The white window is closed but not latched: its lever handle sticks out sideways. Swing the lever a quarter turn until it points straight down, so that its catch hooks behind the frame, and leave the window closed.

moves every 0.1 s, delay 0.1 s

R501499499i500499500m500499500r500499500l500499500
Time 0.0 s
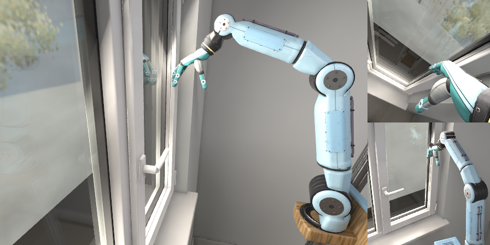C519 R508525450500600500402500519096t515488623i521606624m504606625r487607622l472604602e619509418

Rm500485501r500490501l500489505
Ri501485504m500482501r499482503l497485507
Ri502482504m499485502r497481502l496484506
Ri503481503m499482498r497482501l497483504
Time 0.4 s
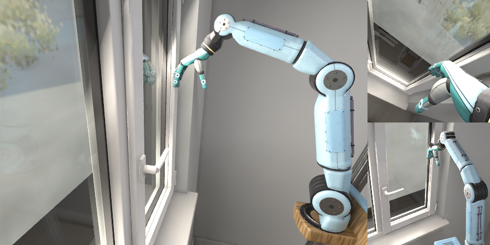C519 R508525450500600500402500519092t515488623i522598627m504591626r487594624l470593608e619509418

Ri502481501m500482497r499482499l498483503
Ri500481500m501483497r501482498l500483501
Ri499482498m501484495r502483497l503484500
Ri498482497m501484494r502483495l505485499
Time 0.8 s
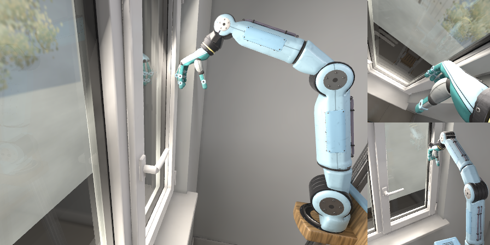C519 R508525450500600500402500519069t515488623i524573629m504571624r485571623l468571611e619509418

Ri498482496m501485493r502484494l506486497
Ri498483494m501486492r502485493l506486496
Ri498485494m500486491r502485492l506487495
Ri499490495m500487490r502486491l505487494
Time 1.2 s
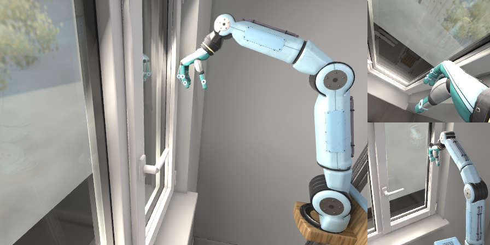C519 R508525450500600500402500519048t515488623i521550623m505552615r488551615l475553608e619509418

Ri499493495m501488489r502487490l505488493
Ri500495496m501489489r502488489l504491494
Ri500496496m500490488r502489489l503494494
Ri500497496m500493489r501493490l502496495
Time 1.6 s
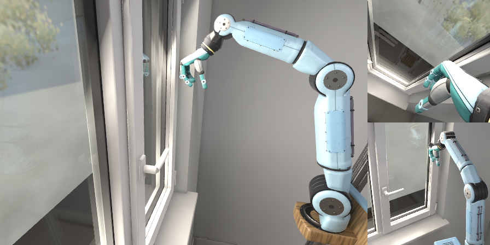C519 R508525450500600500402500519036t515488623i520541617m506536601r491534603l480538600e619509418

R502499499i499497496m500497492r500496492l502498496
Ri500497496m500499494r500498494l502498496
R502498499i500497495m500500494r500499494l502498496
Rm500501495r500499494l502498496
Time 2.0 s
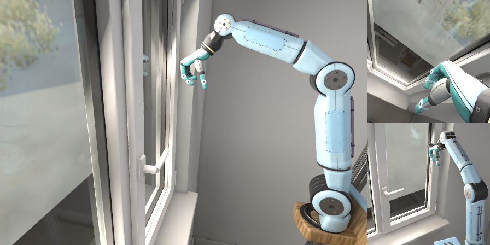C519 R508525450500600500402500519031t515488623i520537612m506532590r491529593l481534594e619509418

Ri500498495m500501495r500500495l502499496
Ri499498495m500502495r500500495l502499496
Ri499498495m500501497r500501495l502499496
R501500497i500498495r500501495l502499495
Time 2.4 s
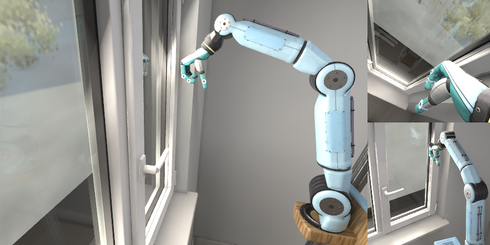C519 R508524450500600500402500519031t515488623i519533605m506533583r491528586l481533589e619509418

R501504489500500501500i500498495r500501495l502499495
R500508477500499502500i500498495r500501495l502500495
R499514463500499504500i500499495r500501496l502500495
R498520452500498505500i500499495l502500495
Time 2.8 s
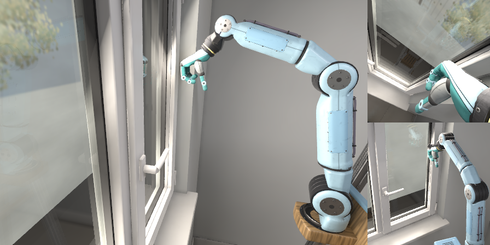C519 R508526446499600500402499518030t515488623i519531598m506533583r491530579l481532583e620509417

R496526443499498506500i500500495l502500495
R495531439499498506500i500500495l502500495
R492534437499498506500i500500495l501500495
R491537438500498506500i500500495l501500495
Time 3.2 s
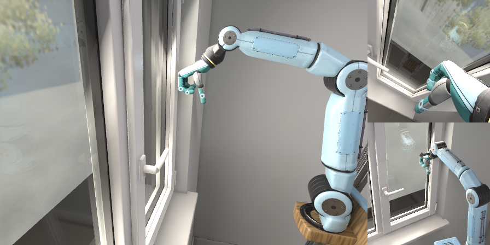C519 R505535428493600499402493516029t515488623i519531592m506533583r492530577l481532578e627507412

R489539439500498506500i500500495l502501495
R488542441499498506500i500500495l502501496
R487543443499498506500i500501495
R486544446499498506500
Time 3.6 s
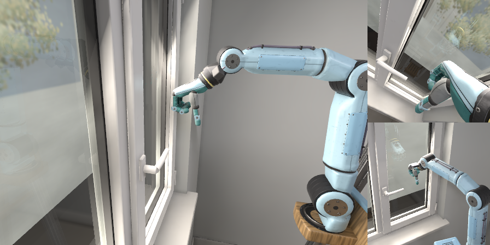C519 R500548409486599499402487514029t515488623i519531585m506533583r492530578l481532573e630507409

R486541452499498505500
R488537458500498505500
R490529468
R493522476500499503500
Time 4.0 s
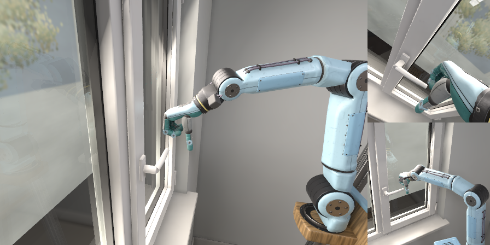C519 R494561394481598499403481513030t515488623i519532583m506533583r492530578l481532572e626507408

R496513486
hold
hold
hold
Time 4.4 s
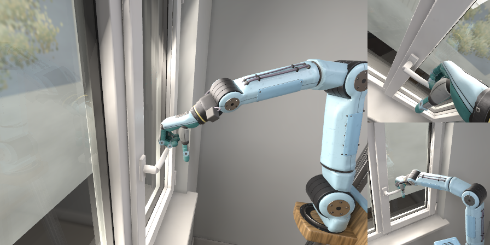C519 R492566389479598498403479512030t515488623i519532583m506533583r492530578l481532572e624508408

hold
R501499500
hold
hold
R501499501
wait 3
R501500500
R500505500
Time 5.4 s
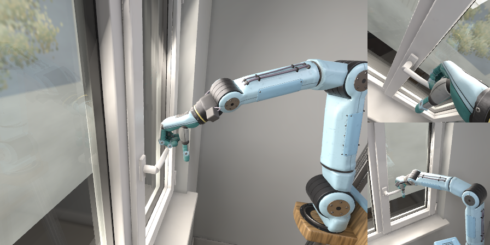C519 R493566390479598498403479512030t515488623i519532583m506533583r492530578l481532572e624508408

R500512501499500500500
R500521502496502500500
R501527503493504501500
R501529502488507501500
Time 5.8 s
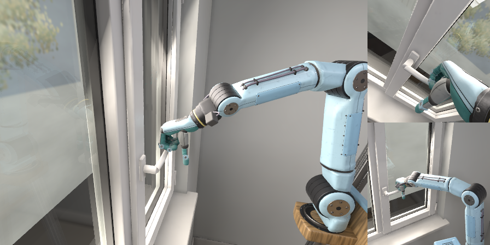C519 R492570390479598496403479513030t515488623i519532583m506533583r492530578l481532572e623508408

R501530501485509501500
R500536499482510499500
R499545497480510497500m500501506
R499546494479510495500m501501508
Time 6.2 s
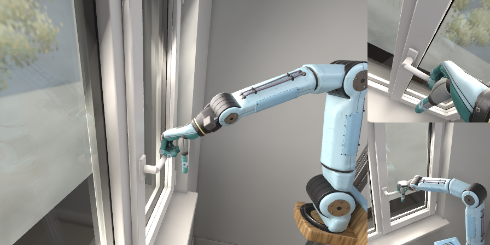C519 R492576389474595483406479525030t515488623i519532583m505533579r492530578l481532572e623508408

R499545490478509493500m501502509
R498542486478508492500m501504510
R497541481478507491500m500506512
R496538476478505490500i500500502m499506512
